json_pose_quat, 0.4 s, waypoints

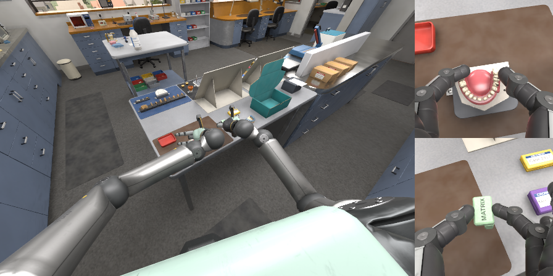R 658 -272 974, 82 -1 -57, 1 -100 3, 18, tips 0 -20 145, 23 78 145, 0 16 146, -23 78 145. L 611 -105 974, 75 12 -65, 11 -99 -6, 33, tips 0 26 145, 23 -102 129, 0 -24 147, -23 -102 129. Base. Camera 131 -24 1498, 63 -18 -75, -27 -96 0
{"right": {"position": [0.658, -0.272, 0.974], "rotation": [0.011, 0.886, 0.009, 0.464], "gripper": 0.018, "thumb": [0.000, -0.020, 0.145], "index": [0.023, 0.078, 0.145], "middle": [0.000, 0.016, 0.146], "ring": [-0.023, 0.078, 0.145]}, "left": {"position": [0.611, -0.105, 0.974], "rotation": [0.050, -0.906, -0.037, -0.418], "gripper": 0.033, "thumb": [0.000, 0.026, 0.145], "index": [0.023, -0.102, 0.129], "middle": [0.000, -0.024, 0.147], "ring": [-0.023, -0.102, 0.129]}, "base": [0.000, 0.000, 0.000]}

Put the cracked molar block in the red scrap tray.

{"right": {"position": [0.661, -0.282, 0.974], "rotation": [0.014, 0.885, 0.005, 0.465], "gripper": 0.002, "thumb": [0.000, -0.009, 0.141], "index": [0.023, 0.078, 0.146], "middle": [0.000, 0.000, 0.140]}, "left": {"position": [0.612, -0.123, 0.964], "rotation": [0.048, -0.906, -0.036, -0.418]}, "base": [0.000, 0.001, -0.001]}
